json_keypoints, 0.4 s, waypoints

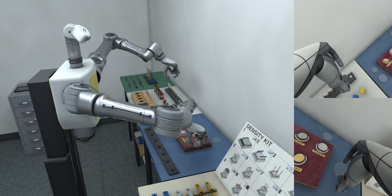R 634 -74 75, 0 1 -100, 100 6 0, 23, tips 15 23 122, 17 77 124, 7 48 71, -11 45 64. L 581 410 292, 0 0 -100, -100 2 0, 14, tips 16 -29 123, 18 -72 124, 7 -47 80, -11 -44 71. Base. Camera 335 -1167 851, 4 91 -40, 100 -7 -6
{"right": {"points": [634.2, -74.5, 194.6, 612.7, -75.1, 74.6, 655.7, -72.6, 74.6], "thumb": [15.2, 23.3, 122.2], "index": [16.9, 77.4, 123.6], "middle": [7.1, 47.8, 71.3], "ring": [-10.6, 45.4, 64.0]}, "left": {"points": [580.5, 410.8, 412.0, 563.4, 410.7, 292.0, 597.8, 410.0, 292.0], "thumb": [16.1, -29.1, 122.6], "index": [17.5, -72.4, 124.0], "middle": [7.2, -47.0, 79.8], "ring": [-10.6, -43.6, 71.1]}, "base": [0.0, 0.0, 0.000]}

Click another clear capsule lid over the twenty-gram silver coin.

{"right": {"points": [677.6, -9.0, 186.5, 664.9, -8.6, 66.4, 692.5, -5.0, 66.7], "thumb": [15.7, 30.9, 120.7], "index": [18.2, 69.9, 121.2], "middle": [7.1, 48.4, 68.7], "ring": [-10.6, 46.4, 61.4]}, "left": {"points": [580.3, 411.0, 412.0, 563.3, 410.9, 292.0, 597.8, 410.2, 292.1], "thumb": [16.4, -29.9, 122.5], "index": [17.3, -72.3, 124.0], "middle": [7.2, -47.1, 79.9], "ring": [-10.6, -43.6, 71.2]}, "base": [-0.1, 0.0, 0.000]}
